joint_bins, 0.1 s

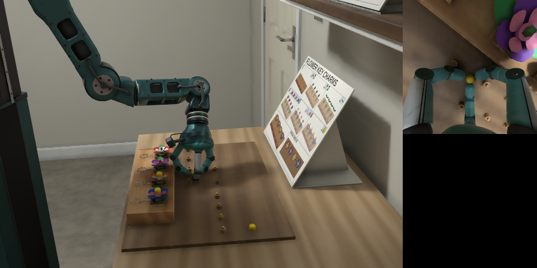R joints -30 16 68 -38 -97 -86, 405 118 9, -15 -4 -99, -38 93 2, 23, tips 0 -20 137, 17 10 137, -17 10 136. Torso joints 784. Base. Camera 707 -1031 592, -21 91 -36, 98 21 -5

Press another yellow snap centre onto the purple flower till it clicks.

128 128 128 128 128 128 23 128 128 128 128 128 128 128 128 128 128 128 128 128
